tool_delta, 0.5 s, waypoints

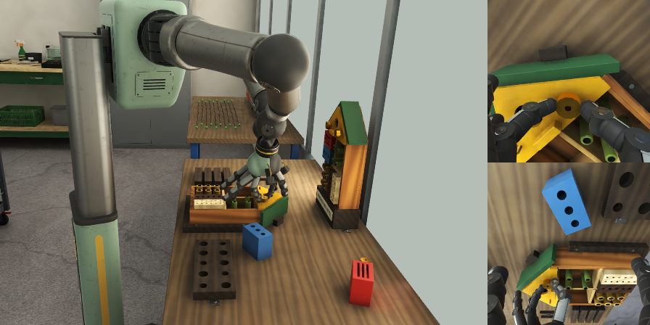R 63 477 1092, -7 95 30, -98 0 -21, 126, tips 0 -75 145, 23 103 129, 0 74 147, -23 103 129. L 88 562 1265, 4 100 4, -73 6 -68, 23, tips 0 21 145, 23 -79 145, 0 -20 147, -23 -79 145. Base. Camera 659, 1 33 94, 100 -4 0

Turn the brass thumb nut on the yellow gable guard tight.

R500500500500500500499t500500500i500500500m500500500r500500500 L498500499500496440507t500504500i500501500m500496500r500501500 B500500500
